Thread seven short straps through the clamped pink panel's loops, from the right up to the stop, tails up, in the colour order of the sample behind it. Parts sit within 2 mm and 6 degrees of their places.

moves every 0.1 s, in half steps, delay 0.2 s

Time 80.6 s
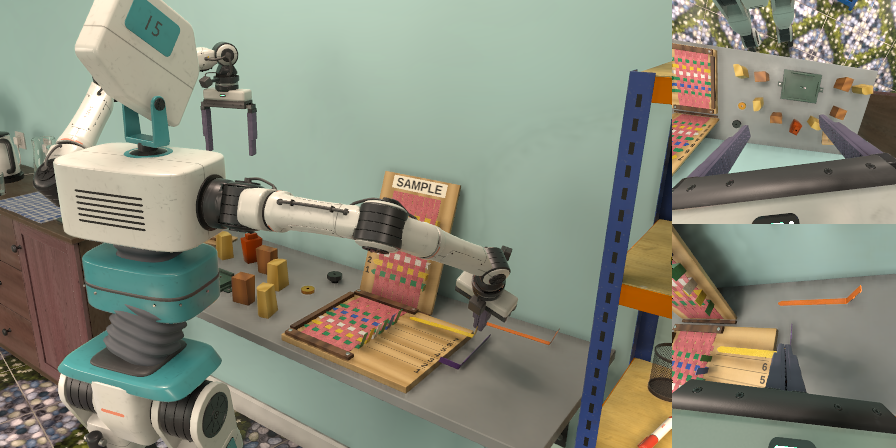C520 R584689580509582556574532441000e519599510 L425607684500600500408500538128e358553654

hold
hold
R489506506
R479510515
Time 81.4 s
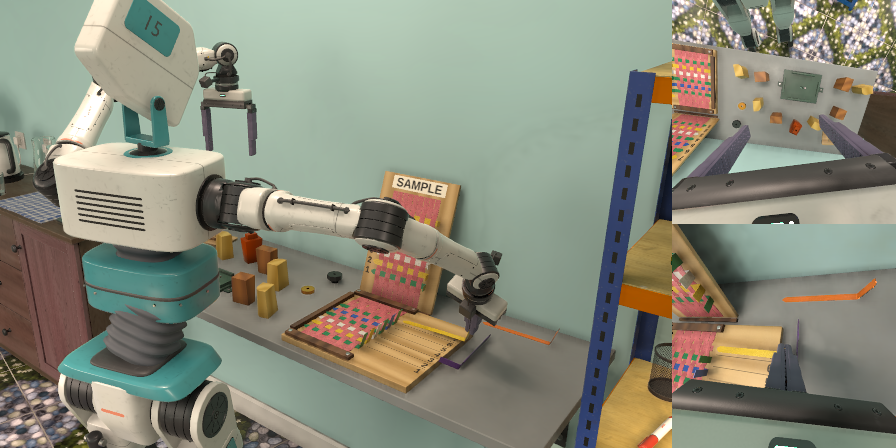C520 R578692584510582556574532440000e519598510 L425607684500600500408500538128e358553654

R465500529
R463500531e497496497
R454500538e497496497
R443502544501500502500e500496500
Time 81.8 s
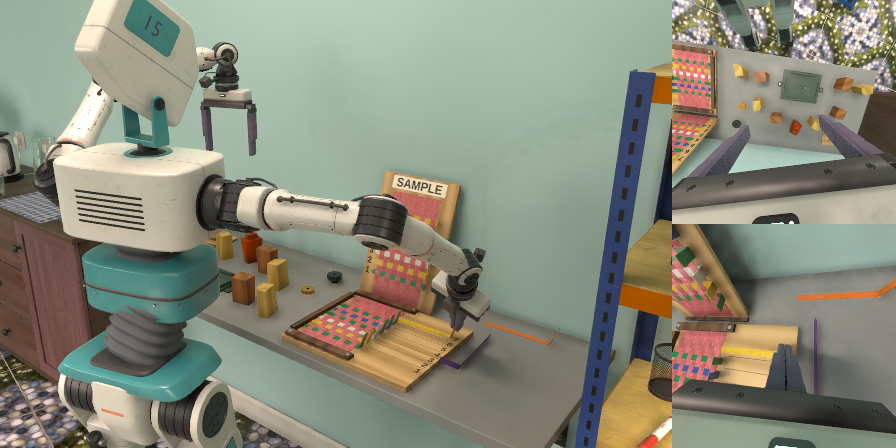C520 R570693591510583555574531440000e518597509 L425607684500600500408500538128e358553654

R437502549503500503500
R434502552503498503500
R434502552
R438502551501500502500
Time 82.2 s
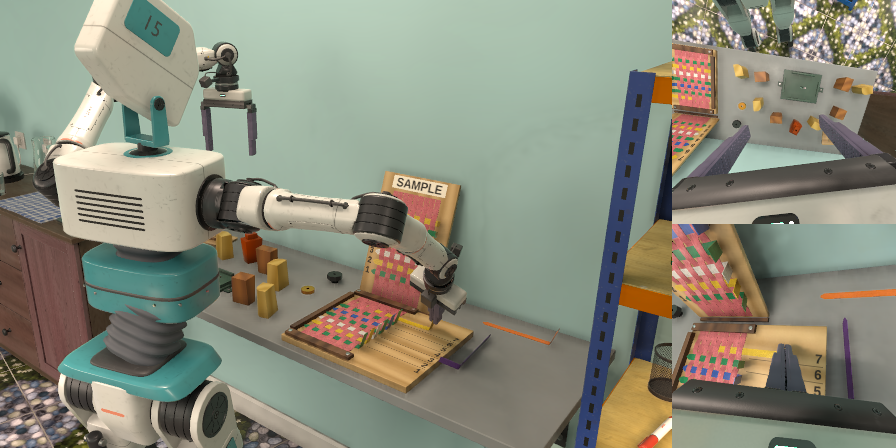C520 R557693601508582556573533441000e519596510 L425607684500600500408500538128e358553654

R451500541
R462500529
R473500520
R481500515
